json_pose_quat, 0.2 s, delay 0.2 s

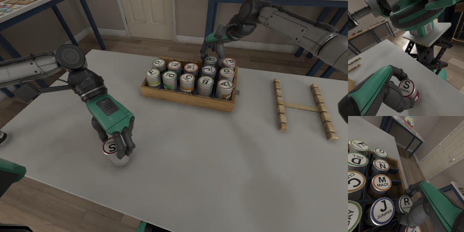R 692 57 896, 2 1 -100, 61 80 2, 43, tips 15 16 124, 24 74 126, 7 74 126, -10 43 56, -22 42 51. L 271 241 887, -27 8 -96, 26 96 0, 43, tips 15 -15 124, 24 -74 125, 6 -73 125, -10 -40 61, -21 -40 56. Base. Head 17 43. Camera 151 25 1245, 57 21 -79, 29 -96 -5
{"right": {"position": [0.692, 0.057, 0.896], "rotation": [0.008, 0.320, 0.947, 0.010], "gripper": 0.043, "thumb": [0.015, 0.016, 0.124], "index": [0.024, 0.074, 0.126], "middle": [0.007, 0.074, 0.126], "ring": [-0.010, 0.043, 0.056], "little": [-0.022, 0.042, 0.051]}, "left": {"position": [0.271, 0.241, 0.887], "rotation": [0.143, -0.131, -0.981, -0.020], "gripper": 0.043, "thumb": [0.015, -0.015, 0.124], "index": [0.024, -0.074, 0.125], "middle": [0.006, -0.073, 0.125], "ring": [-0.010, -0.040, 0.061], "little": [-0.021, -0.040, 0.056]}, "base": [0.000, 0.000, 0.000], "head": [0.298, 0.751]}

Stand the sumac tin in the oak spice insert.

{"right": {"position": [0.691, 0.057, 0.894], "rotation": [0.007, 0.320, 0.947, 0.009], "gripper": 0.046, "thumb": [0.016, 0.013, 0.124], "index": [0.024, 0.076, 0.126], "middle": [0.007, 0.075, 0.126], "ring": [-0.011, 0.042, 0.056], "little": [-0.021, 0.041, 0.052]}, "left": {"position": [0.288, 0.236, 0.922], "rotation": [0.143, -0.106, -0.984, -0.016], "gripper": 0.028, "thumb": [0.016, -0.030, 0.122], "index": [0.023, -0.067, 0.124], "middle": [0.006, -0.065, 0.123], "ring": [-0.010, -0.041, 0.058], "little": [-0.021, -0.041, 0.053]}, "head": [0.296, 0.748]}
